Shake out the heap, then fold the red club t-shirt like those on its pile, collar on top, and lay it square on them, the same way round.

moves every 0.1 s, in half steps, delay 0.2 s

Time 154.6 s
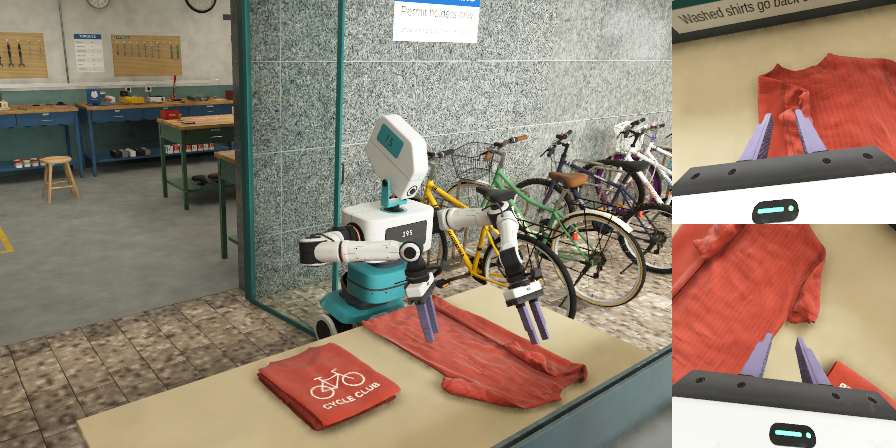C518 R574705634527596488457501410044e486653667 L661717655532584456420500441041e650648758

R520522441495536495500e532496496 L502510502
R524528436495536495500 L502512500
R524530436493534495500 L500514500
R520528451494526497500 L500512500
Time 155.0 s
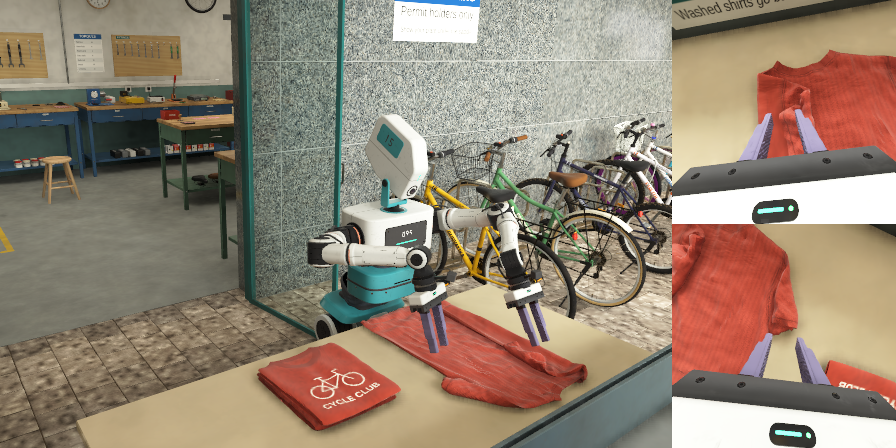C518 R578709621525595479434500425044e493652666 L662719655532585457420500441041e650649757

R514520466495518497500 L500510500
R508508483
hold
R500500500
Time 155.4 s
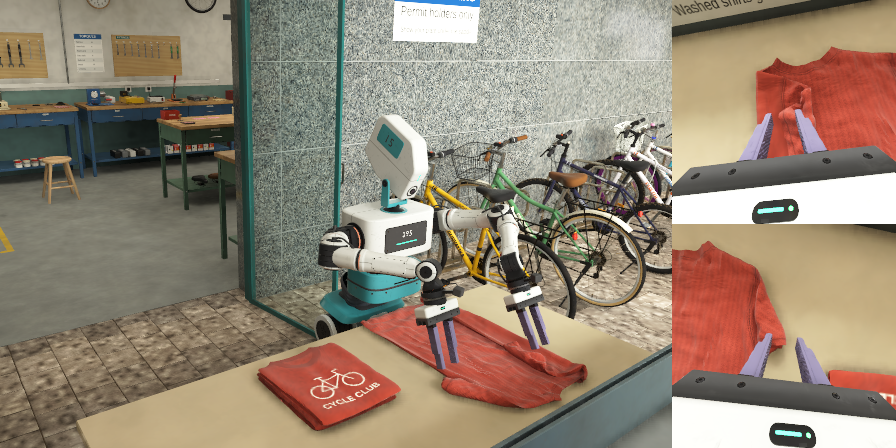C518 R582714610522593471420500440044e500654665 L662722655532585457420500441041e650650757

R500500500500500500500
hold
L500502500
L500510502
L500520502
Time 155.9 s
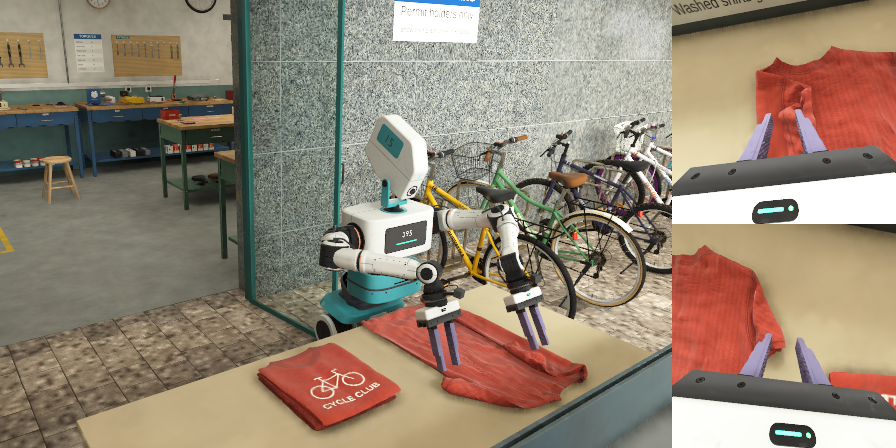C518 R582715610522593470420500440044e501654665 L662722655532585457420500441041e650650757

L502524502
L502524500
L502522500
L500522502
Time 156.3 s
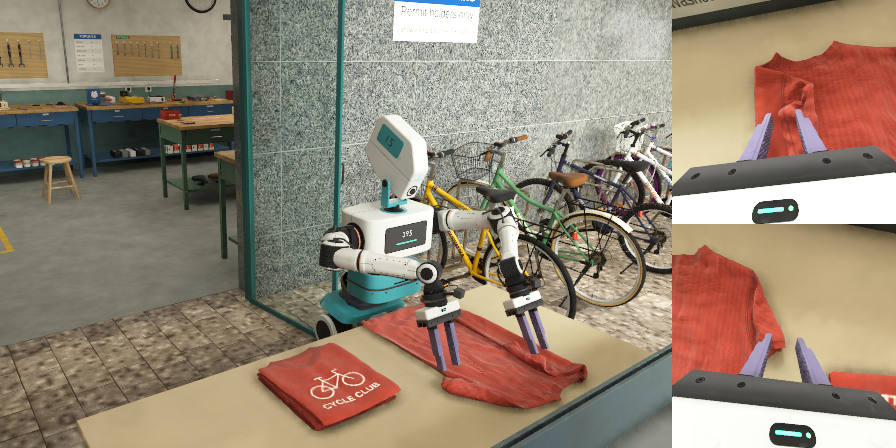C518 R582715610522593470420500440044e501654665 L662726656532585457420500441041e651652757

L500514502
hold
hold
L498498498500500500492
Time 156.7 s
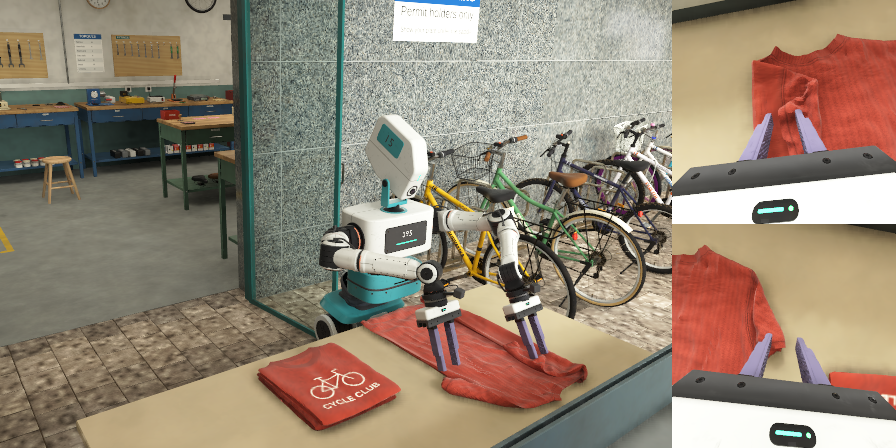C518 R582715610522593470420500440044e501654665 L662730656532585457420500441041e651654757

L497500496
L497500496
L498500498
L498500498500500500492
L497500496
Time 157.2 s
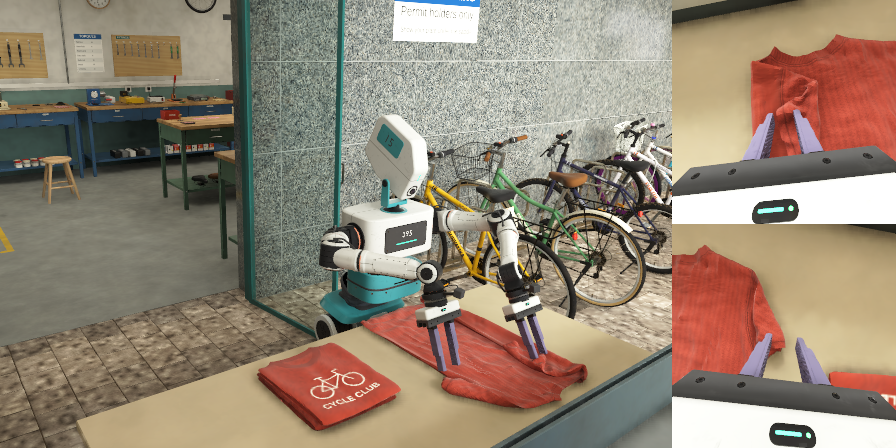C518 R582715610522593470420500440044e501654665 L662730655532585457420500441033e651654756

L495500497500500500492
hold
L498500498500500500492
L497500496
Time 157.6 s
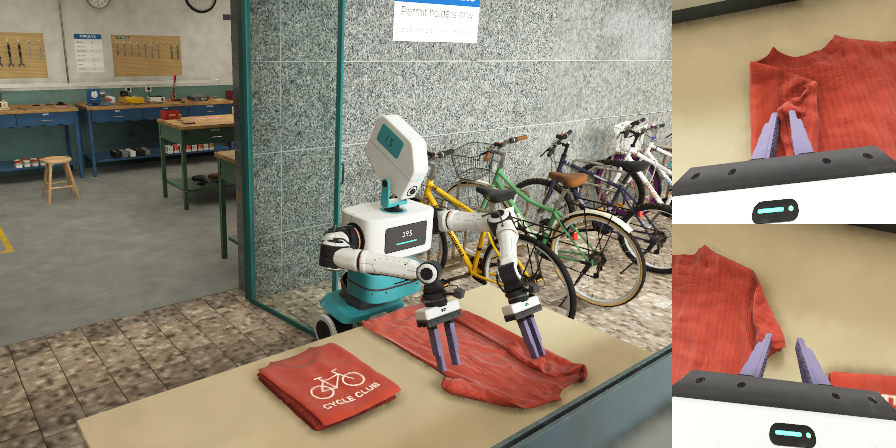C518 R582715610522593470420500440044e501654665 L661730655532585457420500440020e650654756

L498500498500500500495
hold
L500500500500500500497
hold
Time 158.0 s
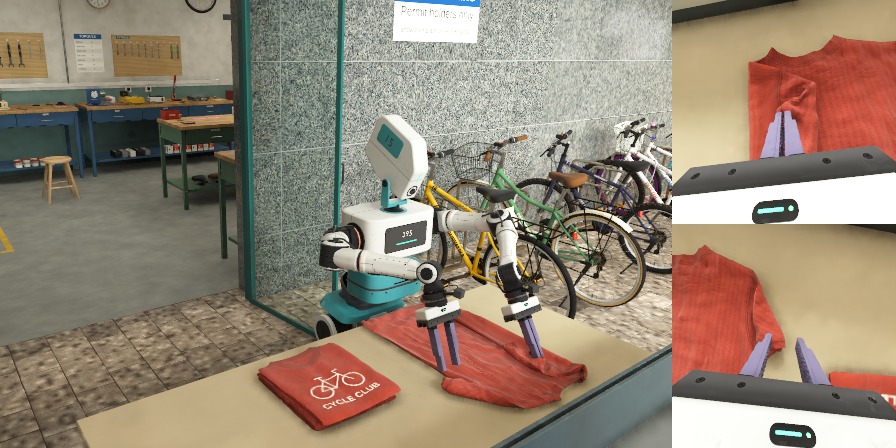C518 R582715610522593470420500440044e501654665 L660730654532585457420500440004e650654755

L498498498
L495486497
L489472493498500498500
L487466492
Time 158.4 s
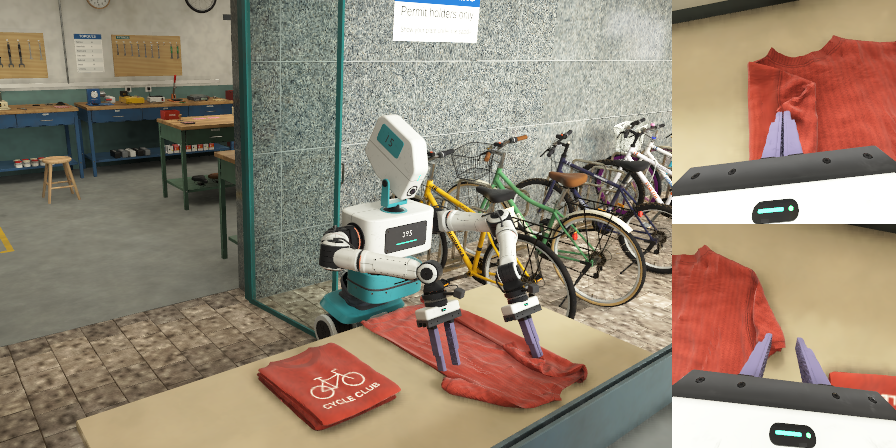C518 R582715610522593470420500440044e501654665 L660730654532585457420500440001e650654755

L487466492498500498500
L489466491e488478498
L487468492498500498500
L491480495
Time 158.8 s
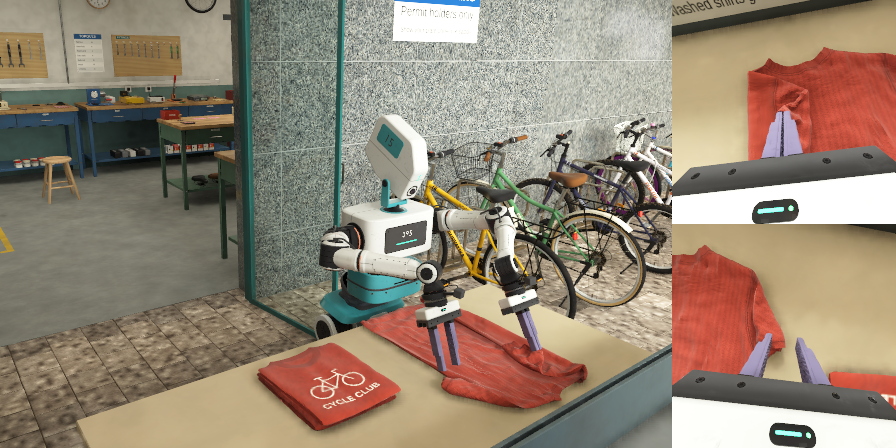C518 R582715610522593470420500440044e501654665 L658723653533584456420500440001e648651755

hold
hold
hold
L500500500
L496496499
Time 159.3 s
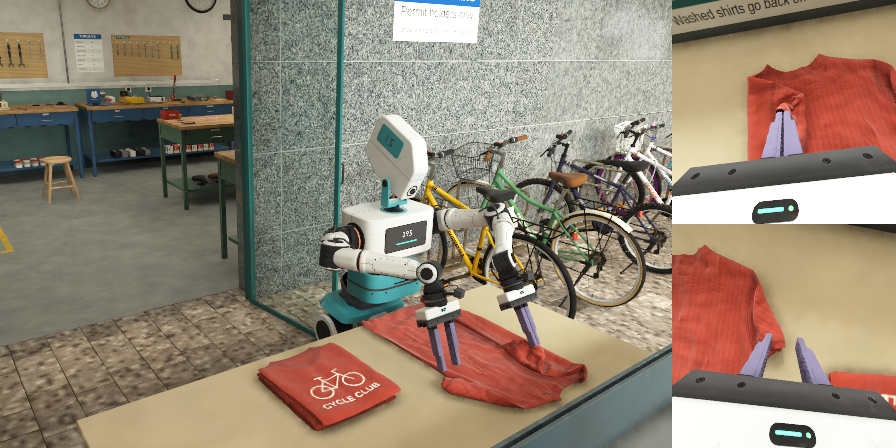C518 R582715610522593470420500440044e501654665 L656719651533583455420500440001e646648754

L489486491498500498500
L478478485495498497500
L469476480495498497500
L462482475493500495500
L460494473493500495500
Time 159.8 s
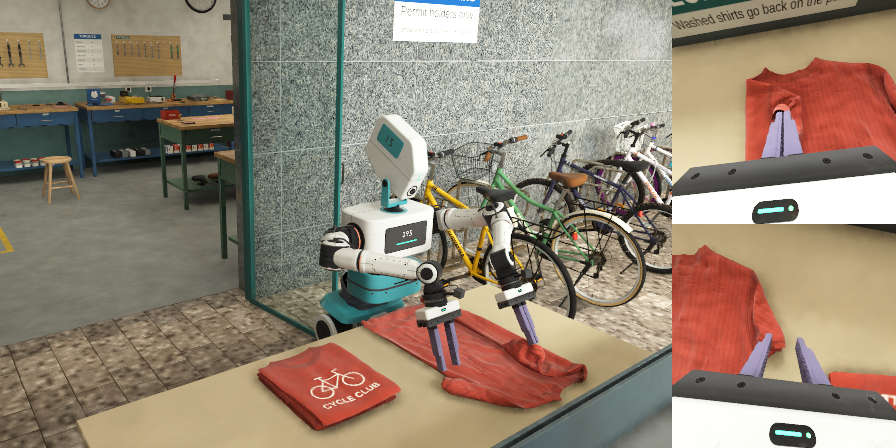C518 R582715610522593470420500440044e501654665 L653716650534582454420500440001e644647753

L458508475493500495500
L458518475493500495500
L460524475491502495500
L465526479493502495500
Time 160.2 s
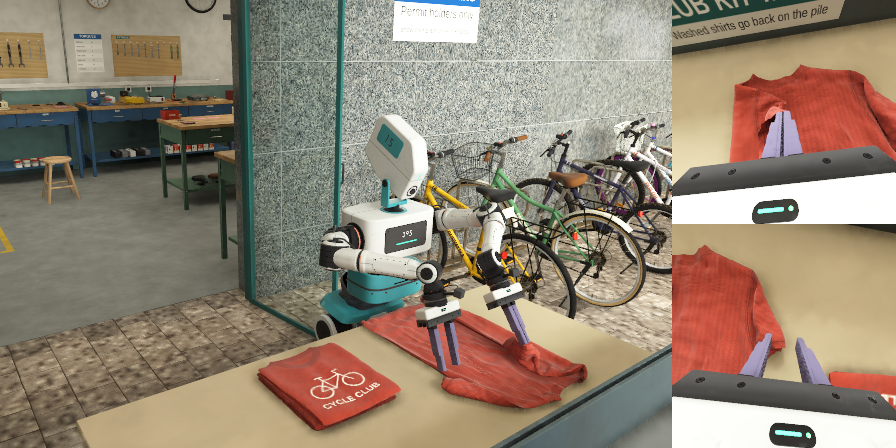C518 R582715610522593470420500440044e501654665 L645715644537578451420500440001e638647749

L467532482494500497500
L471536482494500497500
L476536485495500497500
L483530490497500496500
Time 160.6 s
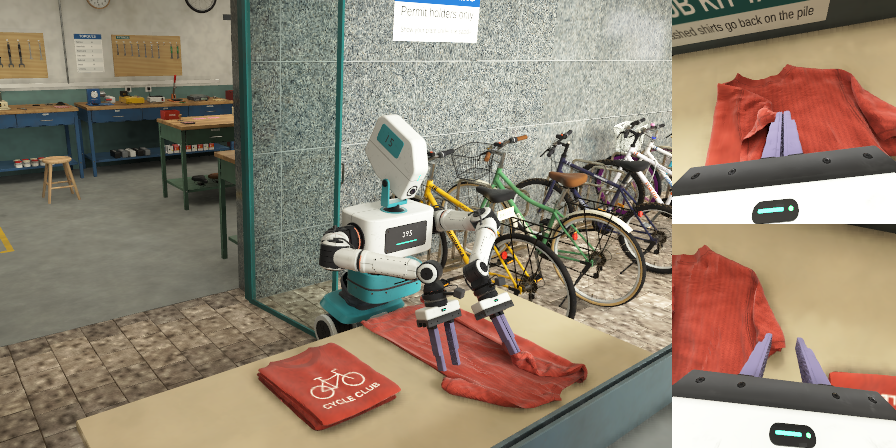C518 R582715610522593470420500440044e501654665 L637720639540574446420500440001e632651745

L489520495
hold
hold
hold
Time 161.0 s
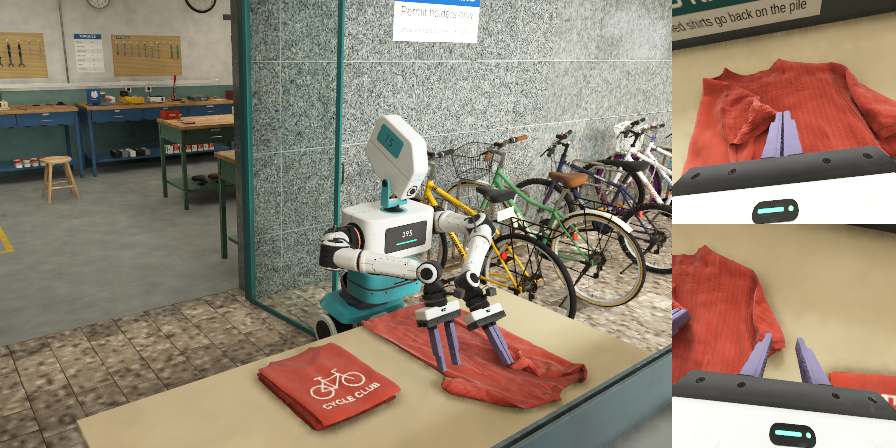C518 R582715610522593470420500440044e501654665 L633727637541572445420500440001e628655742

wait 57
L500500500500500500514
hold
hold
hold
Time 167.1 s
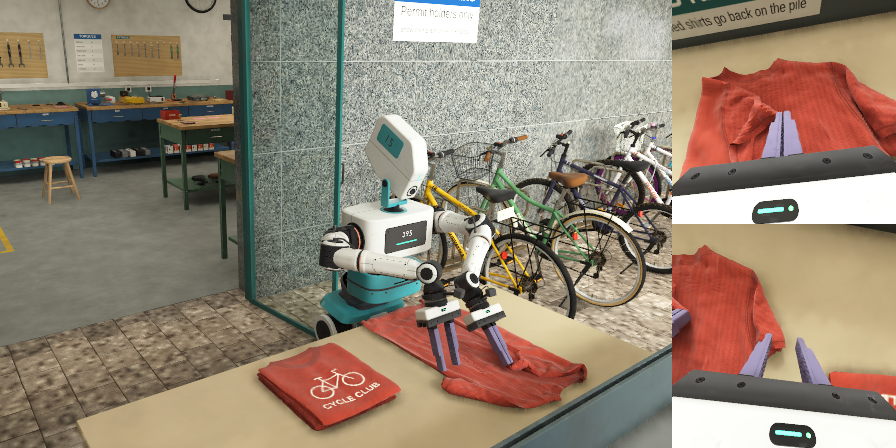C518 R582715610522593470420500440044e501654665 L632727637541572445420500440001e628655742

hold
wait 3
L500498500
L498480500
L498460500500500502500
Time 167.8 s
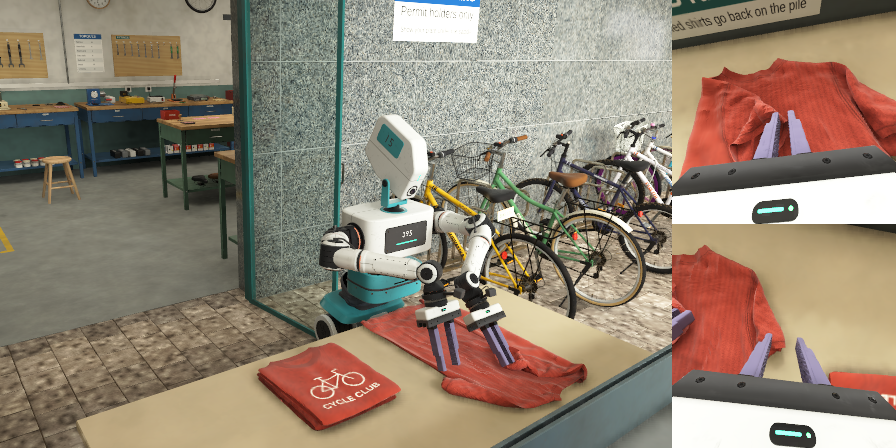C518 R582715610522593470420500440044e501654665 L632727637541572445420500440015e628655742

L498452500503500504500
L499454504505500503500
L510464513
L528480526
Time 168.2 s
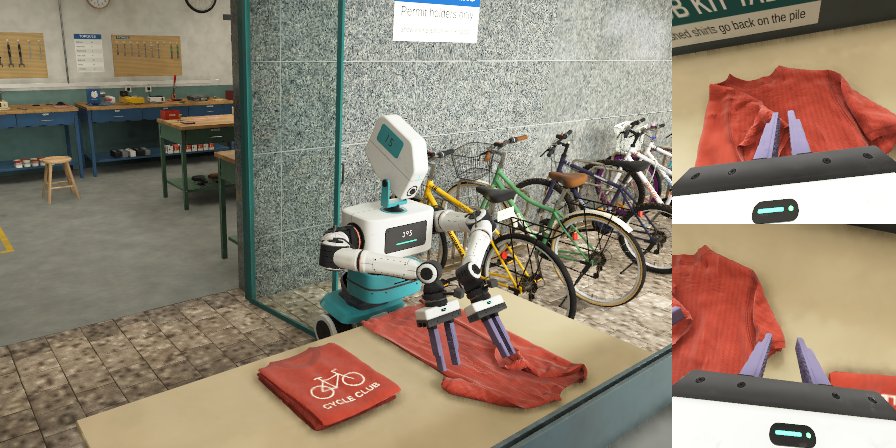C518 R582715610522593470420500440044e501654665 L632720637540573445420499440015e629652743

L546490540
L557494549
L561496550
L559502548
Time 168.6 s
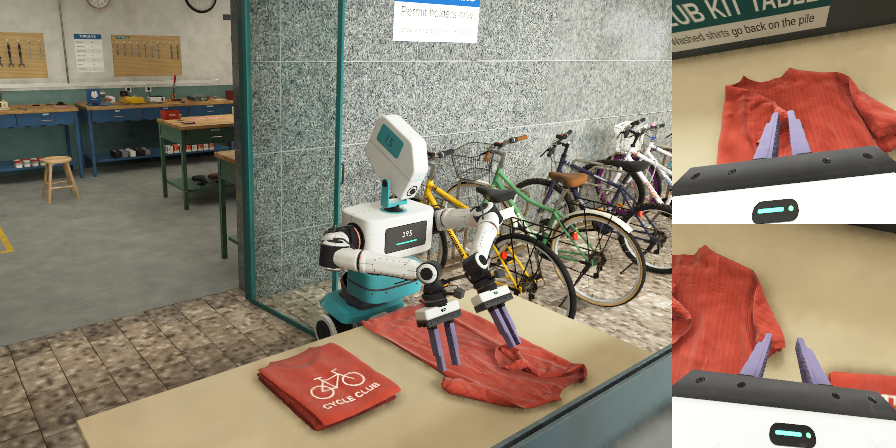C518 R582715610522593470420500440044e501654665 L639714644540574446420499440015e635646748

L559512548
L557522547
L548528538
L536538525
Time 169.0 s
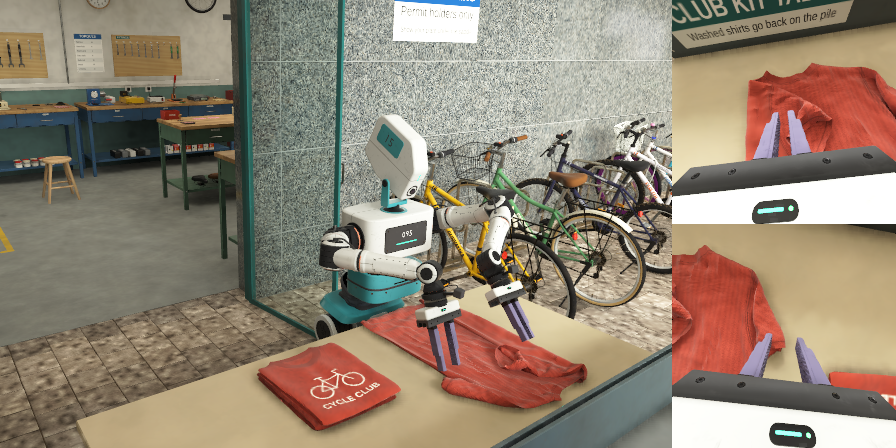C518 R582715610522593470420500440044e501654665 L653716655540574446420499440015e648643758

L518552512
L500560500
L482540488
L466514476
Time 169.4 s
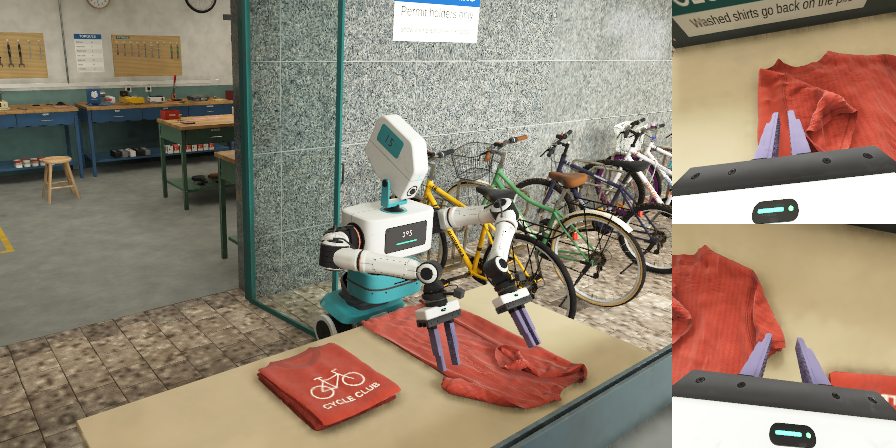C518 R582715610522593470420500440044e501654665 L659725660540574446420499440015e654646763

L449502467e460504461
L438500458
L436498456500500498500
L436500458498500498500
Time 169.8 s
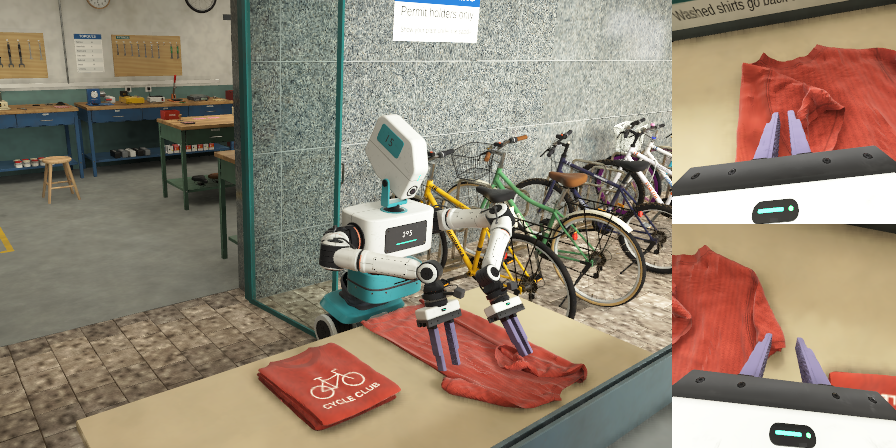C518 R582715610522593470420500440044e501654665 L652729655540574446420499440015e649649756

L436500460
L436498462498500498500
L441500470497500496500
L448498477496502499500
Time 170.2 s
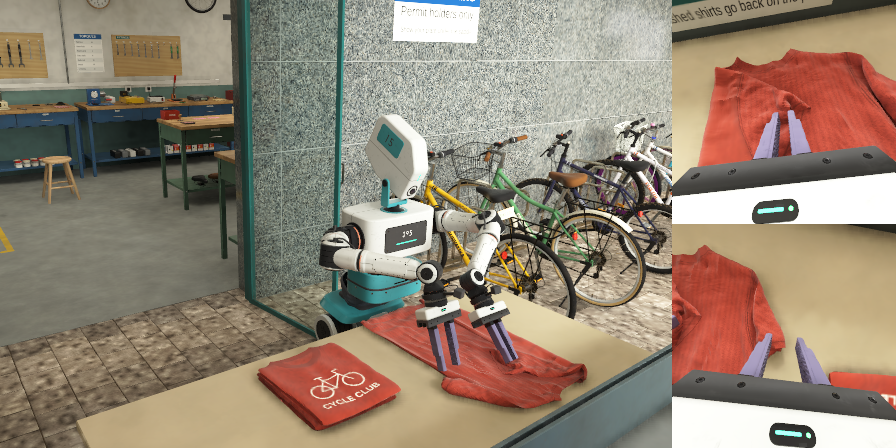C518 R582715610522593470420500440044e501654665 L636729645541573446420500440015e638653747

L460488489498502500500
L469474498
L474452504502500502500
L477438509e491460507
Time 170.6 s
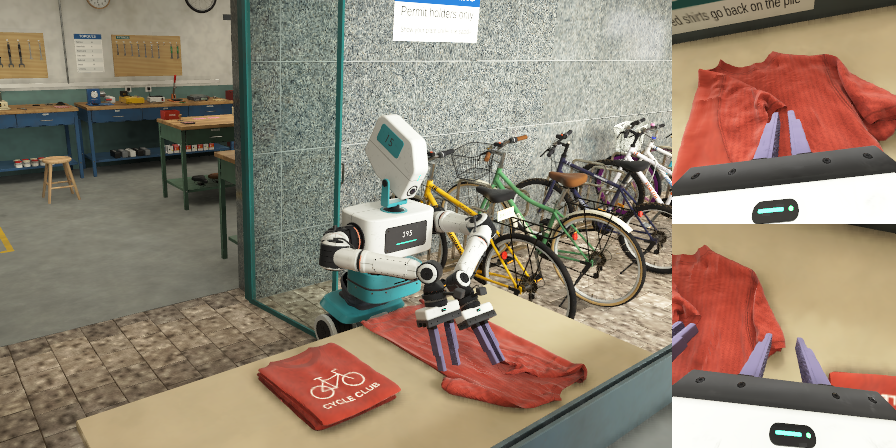C518 R582715610522593470420500440044e501654665 L626728641541572444420500440015e629655742

L483442510502500502500e493462507
L489458508502500502500
L497478505
L500494502
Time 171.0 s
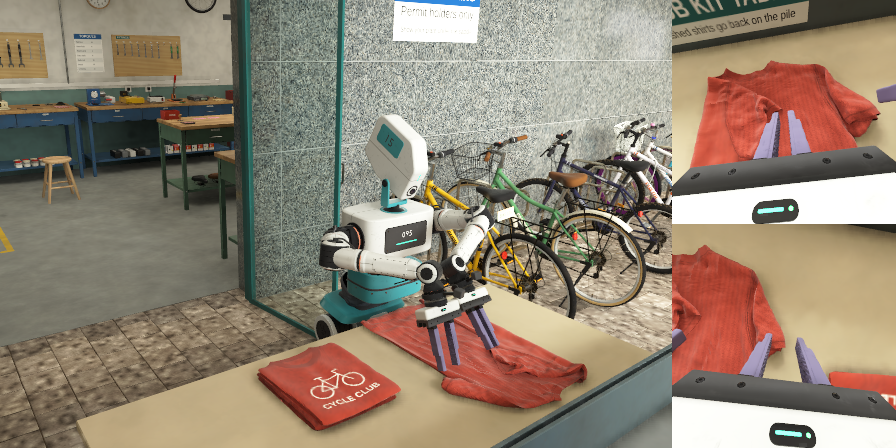C518 R582715610522593470420500440044e501654665 L621715642540574445420500440015e627648744

hold
hold
R500500500500500500497 L496494515504508501532
L494488529508516501500
R502498500 L492480544510524501500
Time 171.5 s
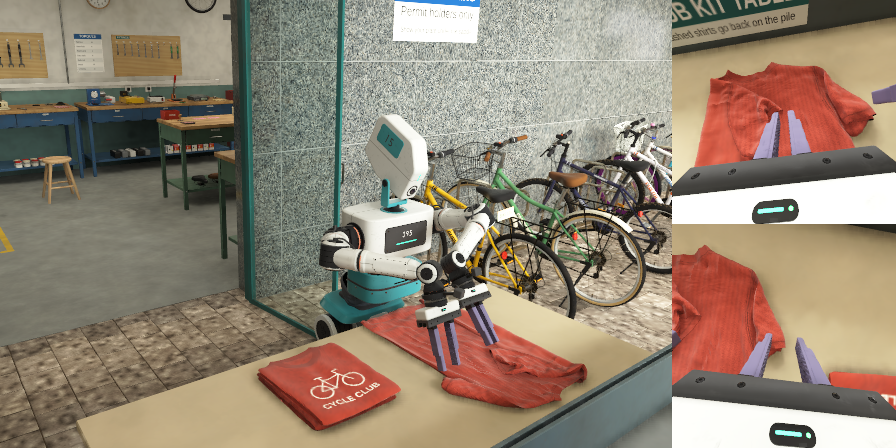C518 R582715610522593470420500440044e501654665 L621713643540574446420500440015e627646744

R502496500 L487480554512530502500
L484478557514532502500
L481480555514532502500
L479480551514534502500
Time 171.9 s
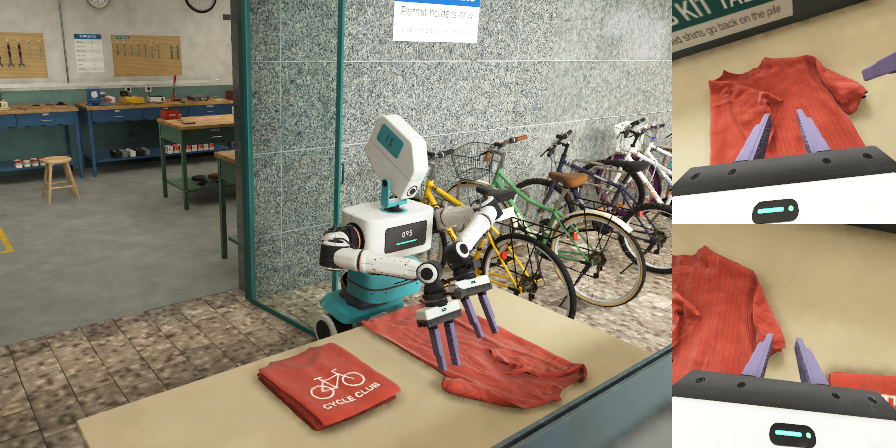C518 R583715609522593470420500440041e501654665 L619710650532577445412503452048e637640751

R502498500 L479482551516534502500
L478484549516532502500
R502498500 L476484548514532502500
R502500500 L476486546514532502500
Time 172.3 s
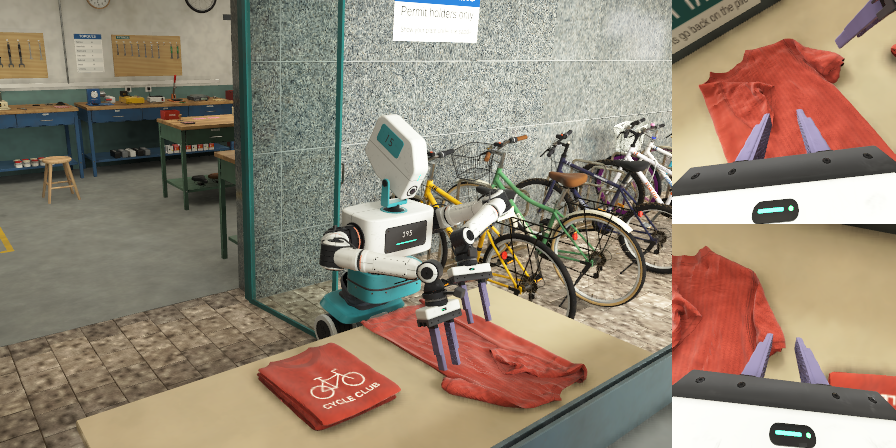C518 R583714610522593470420500440041e501654665 L614705664515584448402506480047e646637760

R502500502 L474490546514532502500
R502500502 L474492544516532502500
R502500502 L473492542516532502500e510500511
R504500499 L473494540514532502500
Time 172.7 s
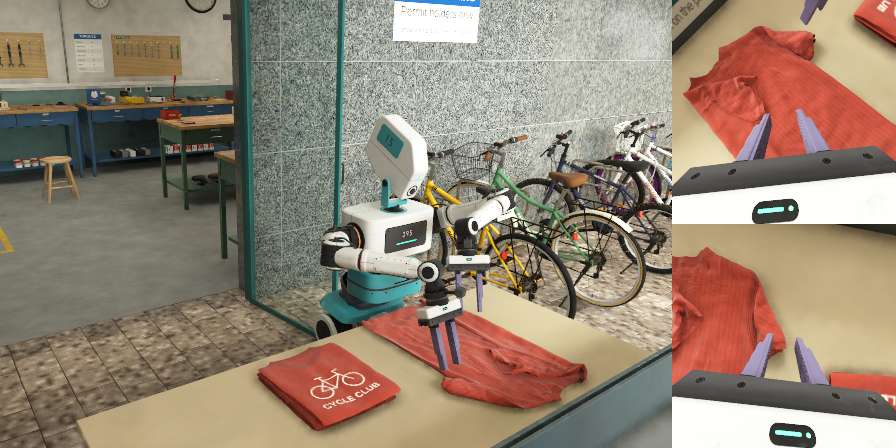C518 R583714610522593470420500440041e502654665 L609702674502589455400505505047e651637765

L473496540514534502500
R502500502 L473500538512534502500
R504500501 L471500536508534503500
R505500503 L468500533503534504500
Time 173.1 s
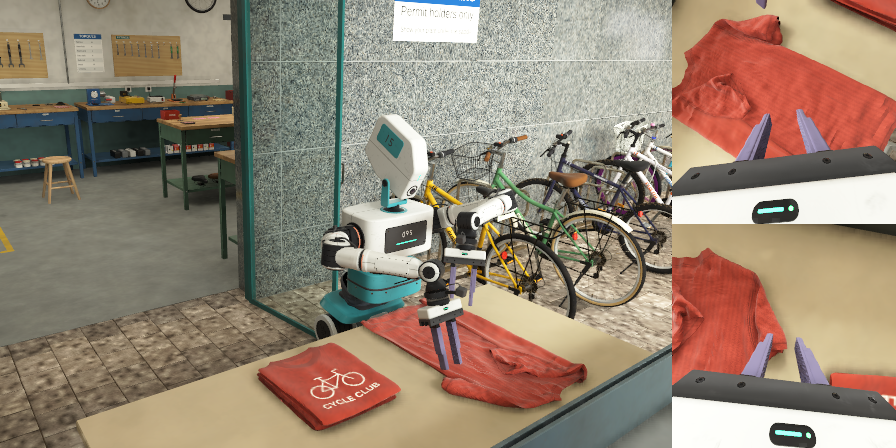C518 R584714610522593470420500440041e502654665 L603701683491594466405502531047e653637766

R505500503 L468502529499534506500
R506500503 L463502523499534506500
R508500503 L459504522499534506500
R507502505 L456504520497534506500
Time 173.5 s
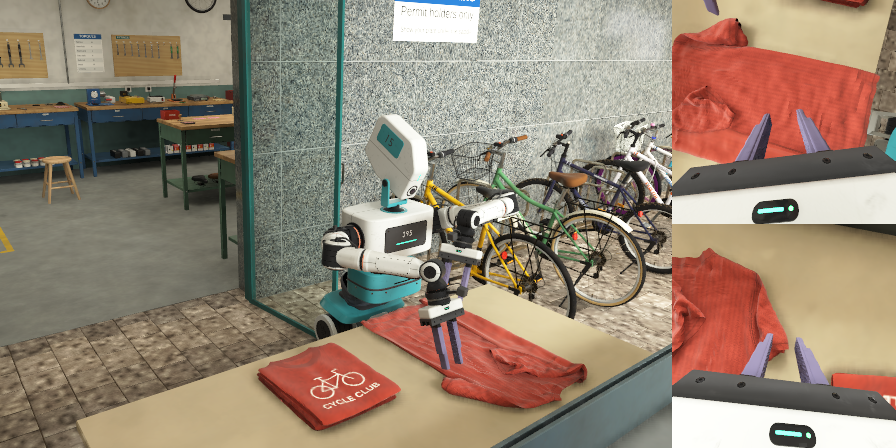C518 R585714610522593470420500440041e503654665 L596701691480594473416498555047e656641768

R507502505 L456506518497534506500
R509502505 L454506514497536506500
R511502505 L451508511497536506500
R511502507 L449508511497534506500
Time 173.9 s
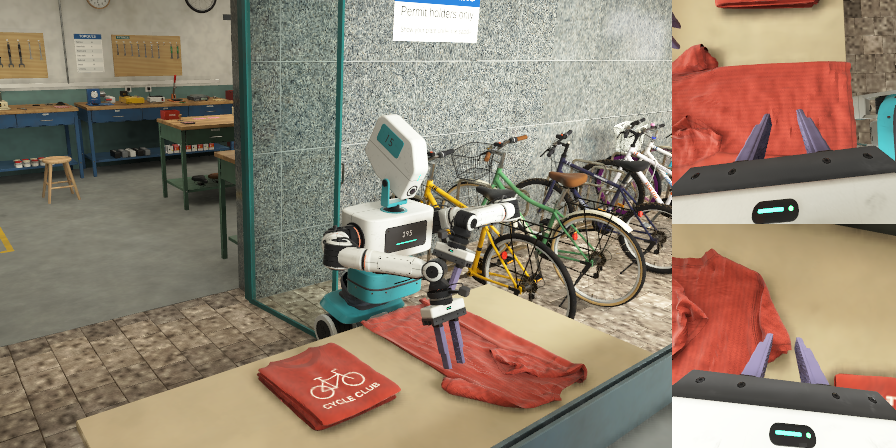C518 R586714611522593470420500440041e504654665 L586702695469593477434496575047e657645766

R511500507 L447508511497534506500
R509502507 L445510510497534506500
R509502505 L446512505497534506500
R511504505 L446512505497536506500
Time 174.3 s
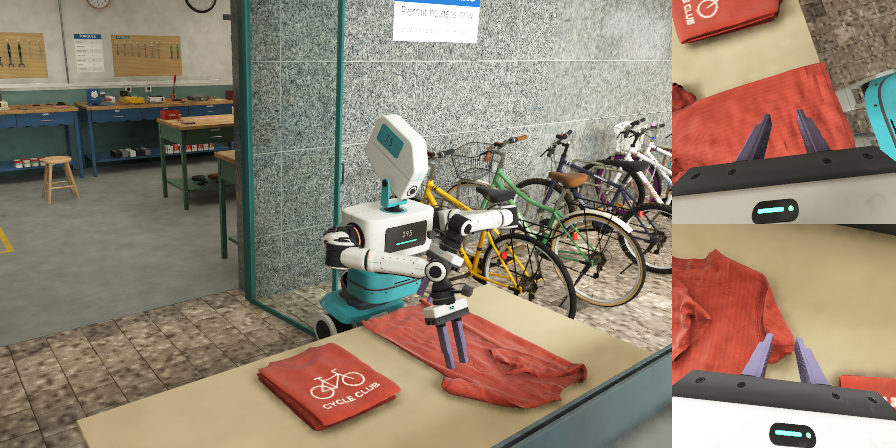C518 R589714613522593470420500440041e506654665 L575703698460590485457496590047e654650761

R511502507 L445514508497536506500e469520468
R509502507 L444516506497534506500
R507502505498500500500 L444516506497534506500
R509504505 L444518506497534506500
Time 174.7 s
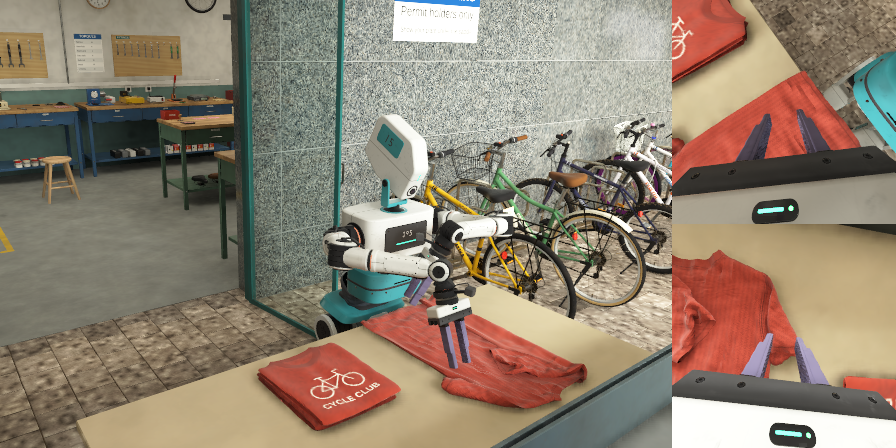C518 R591715614522593470420500440041e507654665 L563706699453588495483496598047e649655754

R509504505 L444520506497534506500
R507506505 L446520505497534506500
R505508503 L446524505497534506500
R505516503 L444542506499530506500
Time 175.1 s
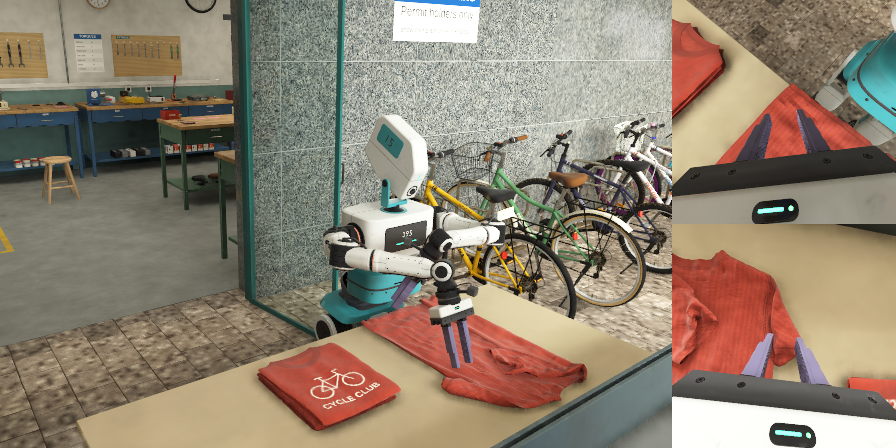C518 R593716615522593470420500440041e509654665 L550710700449586506510498600047e640661746

R502526502 L446556503501528508500
R502526502 L456554502503522506500
R500520500 L470540500501514504500
L486520500
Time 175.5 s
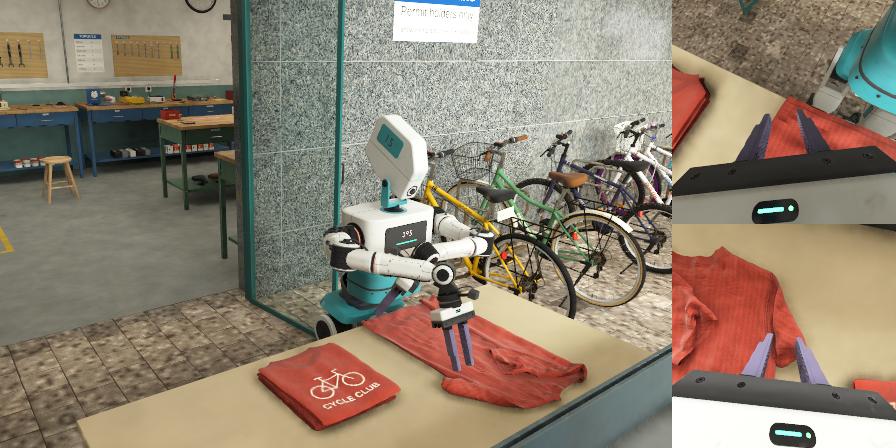C518 R594719616522593470420500440041e509655665 L538719701447583519534500594047e628670740

R500502500 L496506499
L500500500500500500500
L500500500
hold
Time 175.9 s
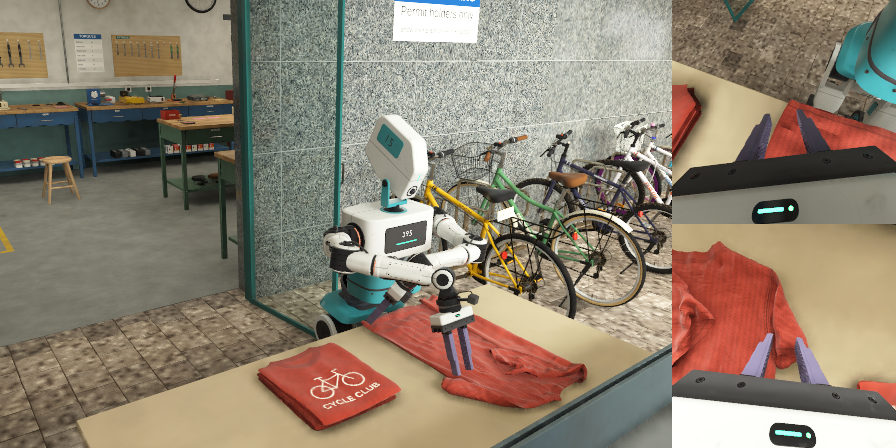C518 R594722616522593470420500440041e509656664 L534724701447582522540500592047e623673739

R500502502 L500502500
R500512502 L500512500
R498522500 L498522500
R498528500 L496526499
R498528502 L496528501
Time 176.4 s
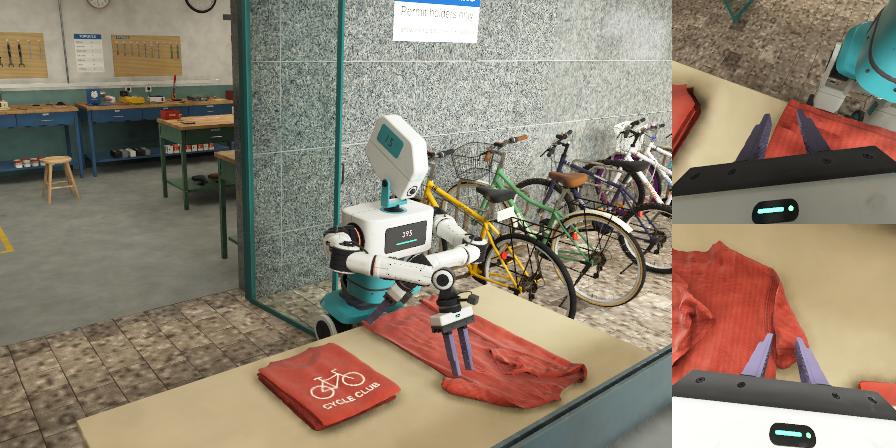C518 R594723616522593470420500440041e509657664 L534726702447582523540500592047e623674739

R498526502502502500500 L498528500
R500524500 L498526500
R500514500500500500500
R500504500 L498504500
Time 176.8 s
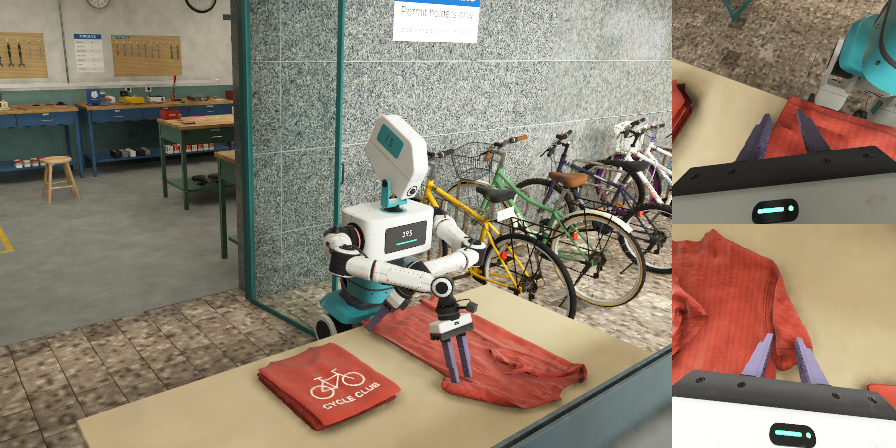C518 R593729616522593470419500441041e509659664 L533732702447582523540500592047e623677739

hold
hold
R500500500500500500492 L502504502500500500492
L503504504
L503504504
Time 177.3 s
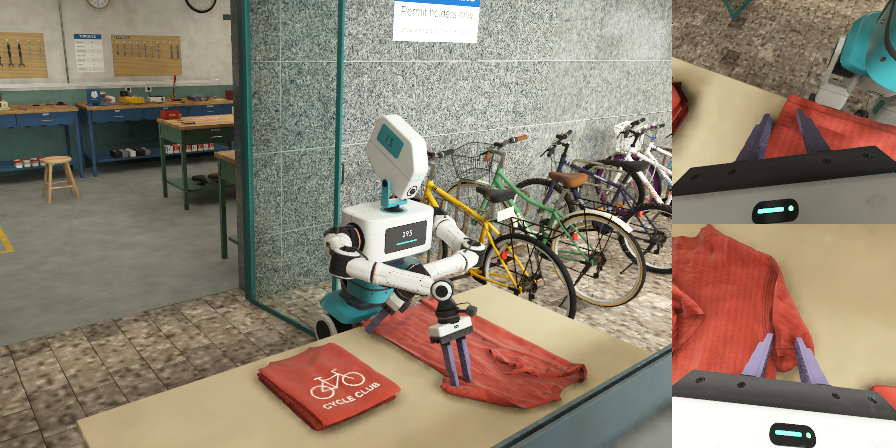C518 R594731616522593470419500441041e509660664 L533733702447582523540500592048e622678739

R500500500500500500492 L503504506
L503504506500500500492
R500500498500500500492 L503504506
L503504506500500498492
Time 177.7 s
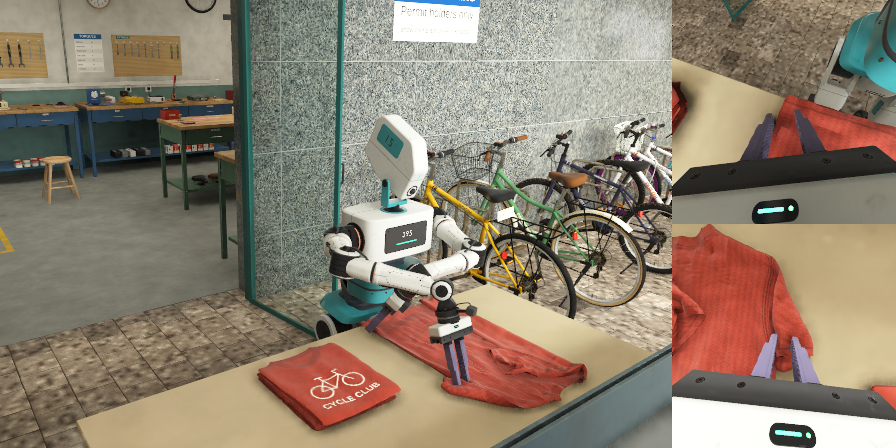C518 R594731616522593470419500441026e509660664 L533733702447582523540500592039e623678739

R500500500500500500493 L505504505
L505504505500500500492
R500500500500500500496
L503504504500500500493
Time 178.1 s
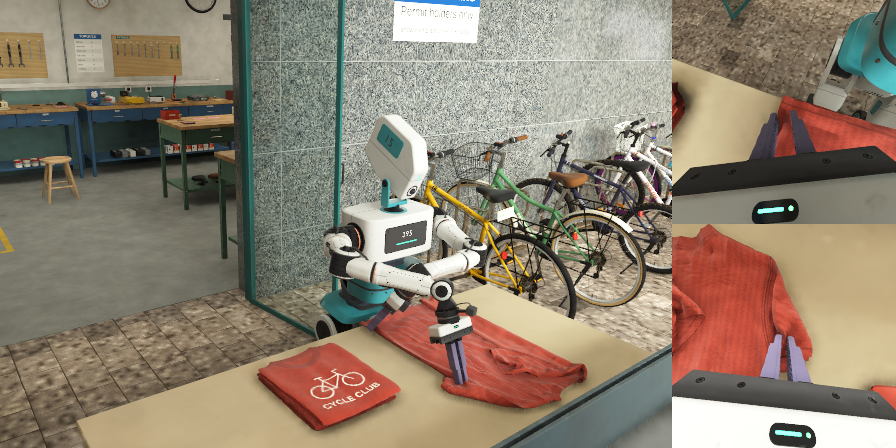C518 R593731616522593470419500441010e509660664 L534733703447582523540500592023e624678739

R500500500500500500497
L500504500500500498497
hold
L500504500500500500497
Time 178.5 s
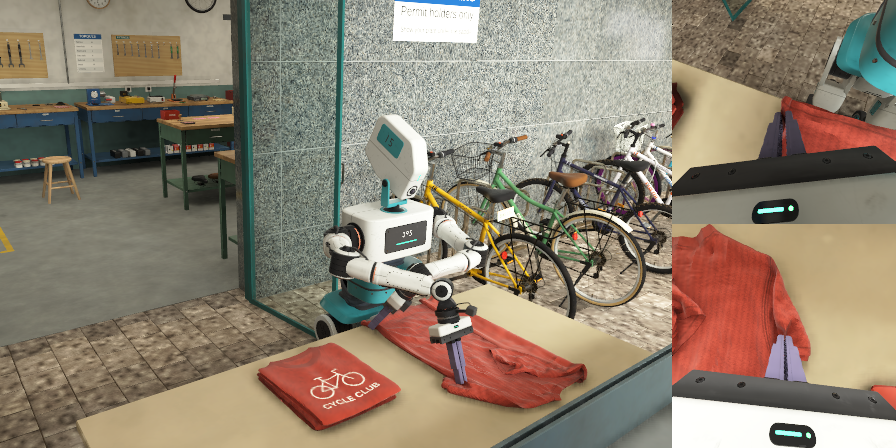C518 R593731616522593470419500441002e509660664 L534733704447581523540500592007e625678740

hold
hold
hold
R494488489500500498500 L500502500
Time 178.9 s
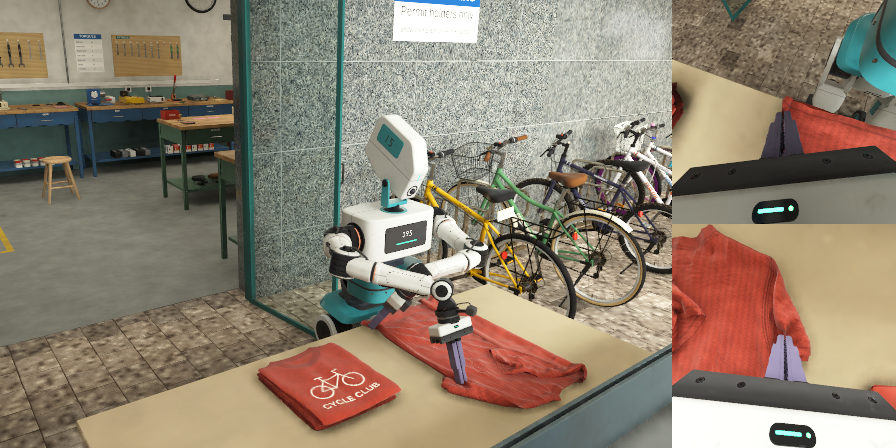C518 R594731616522593470419500441002e509660664 L534733704447581523540500592003e625678740

R491476475499502496500
R489462465499502496500 L500498500498500500500
R491452463499502496500 L502494500
R497444466499504494500 L500490500498500500500
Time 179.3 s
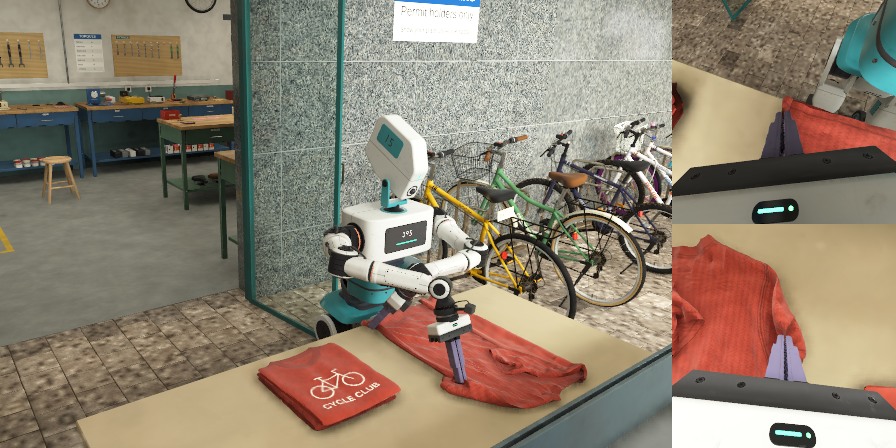C518 R592728614523592470419501441002e508660664 L534733704447581523540500592003e625678740

R502442471497504494500 L500486502498500500500
R509440481497504494500 L505480503496500503500
R516438486497504492500 L507472505495500507500
R519438489497504492500 L509464509495500507500
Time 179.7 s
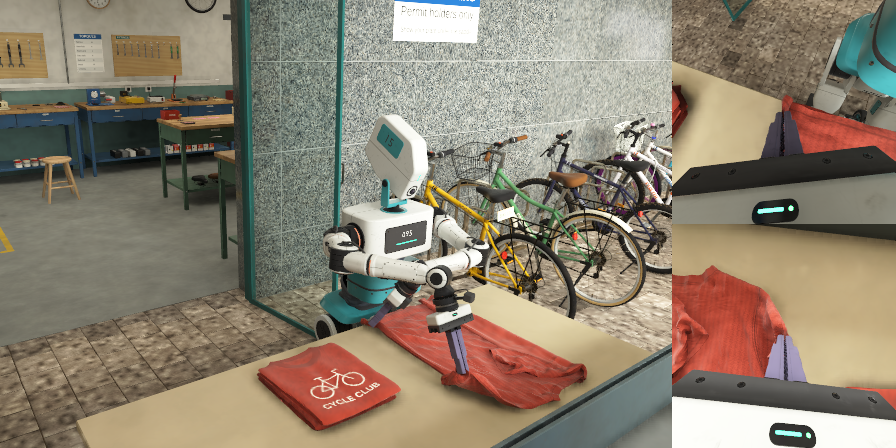C518 R592715606527591468418504443002e508657664 L534731704447582522540502592003e626677740

R522440495499504492500e513472508 L514462510497500506500
R527448506499504492500 L518466514497500506500
R535456517499504492500 L520468515495500507500
R546466528499504492500 L523472517495500507500
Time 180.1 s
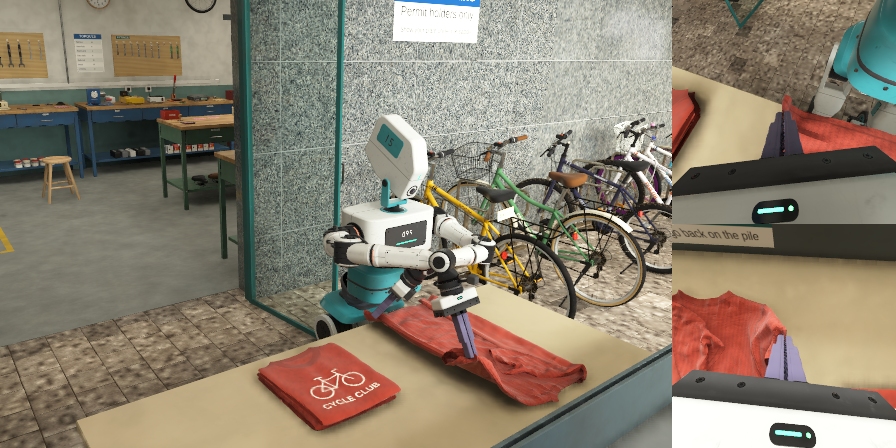C518 R596701604531589466416508446002e511652666 L537723706443580518539507592003e632675742

R555472535499504492500 L523476519497500506500
R557482537497504494500 L525482519497500506500
R553488535497504494500 L525486519497500506500
R554494537499504492500 L523488519497502506500
